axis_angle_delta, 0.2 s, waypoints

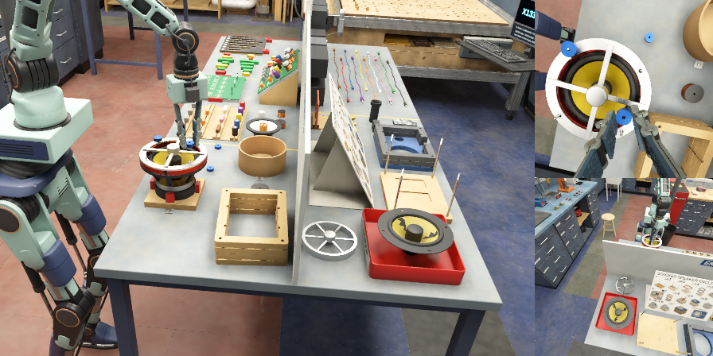R 450 -8 199, 0 0 -100, 84 54 0, 23. Base. Camera 757 -1196 831, -6 85 -53, 99 10 4

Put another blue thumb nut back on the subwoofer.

position: -0.2 -3.1 -0.6; rotation: 0.00 0.02 1.00 16.9; gripper: 1.9
base: 0.0 0.0 0.0
